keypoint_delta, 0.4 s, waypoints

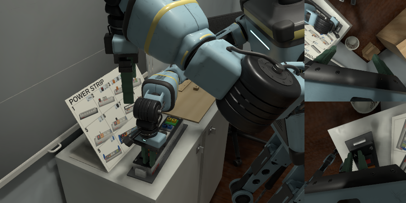R -28 687 759, 0 100 -1, -84 0 54, 17. L -56 294 574, 0 100 0, 1 0 -100, 110. Base. Camera 753, -1 51 86, 100 2 0

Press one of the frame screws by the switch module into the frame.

R500500500495500503505500496 B500500500
